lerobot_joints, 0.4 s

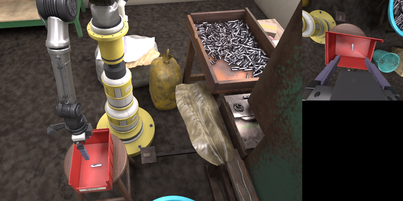R joints 59 47 35 77 0 20 -106, 230 -391 641, 0 0 -100, 73 -69 0, 80. Camera 672 -551 1424, -39 49 -78, 79 62 0
{"j1.pos": 59.4, "j2.pos": 47.5, "j3.pos": 34.9, "j4.pos": 76.9, "j5.pos": -0.2, "j6.pos": 20.5, "j7.pos": -105.9, "grip.pos": 100}

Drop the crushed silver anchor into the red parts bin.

{"done": true}
